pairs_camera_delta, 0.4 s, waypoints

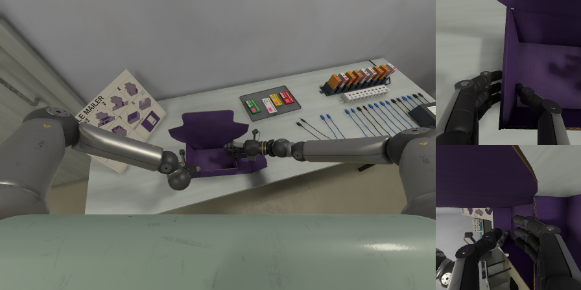R 51 16 794, -89 1 46, 43 38 82, 20, tips 0 -20 145, 23 18 147, 0 18 146, -23 18 147. L -136 109 814, -2 -3 100, 100 -7 2, 19, tips 0 19 144, 23 -18 145, 0 -18 145, -23 -18 145. Base. Head 0 60. Camera 801, 0 -50 -87

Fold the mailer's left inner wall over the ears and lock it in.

R: position x=-10 y=+4 z=-7 rotation rx=-1.6 ry=-0.2 rz=+0.7 grip=+1 thumb thumb_x=+0 thumb_y=+0 thumb_z=+0 index index_x=+0 index_y=+29 index_z=+1 middle middle_x=+0 middle_y=+0 middle_z=+1 ring ring_x=+0 ring_y=+0 ring_z=-1 | L: position x=-4 y=+2 z=+3 rotation rx=+0.1 ry=-0.4 rz=+0.5 grip=-18 thumb thumb_x=+0 thumb_y=-23 thumb_z=-10 index index_x=+0 index_y=+7 index_z=-2 middle middle_x=+0 middle_y=+8 middle_z=-2 ring ring_x=+0 ring_y=+7 ring_z=-2 | base forward=+0 left=+0 turn_left=+0.0 | head pan=+0.2 tilt=-0.1
